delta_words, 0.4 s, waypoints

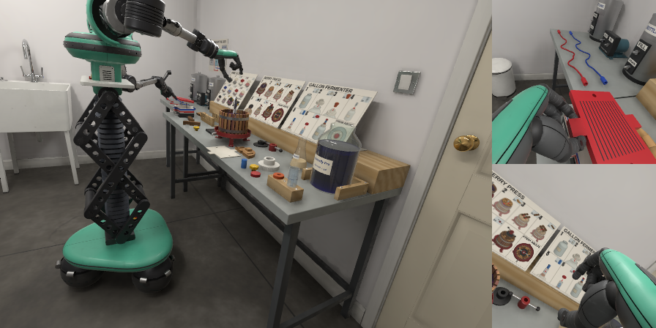R -46 37 1203, 44 86 25, 75 -51 42, 32, tips 15 14 124, 15 79 125, 6 44 74, -10 40 66, -22 39 59. L -515 266 2003, 64 68 36, 51 -2 -86, 13, tips 14 -28 124, 15 -66 125, 7 -45 62, -10 -43 56, -22 -41 51. Base. Camera 1184, 4 35 94, 99 -10 0

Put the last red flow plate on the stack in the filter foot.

R right 0 close 1t500499500i500501500m500500500r500500500l500500499 L right 3 down 2 away 2 tipaway 0 close 13t505463484i507536483m500500500r500500500l501500500 B500500500
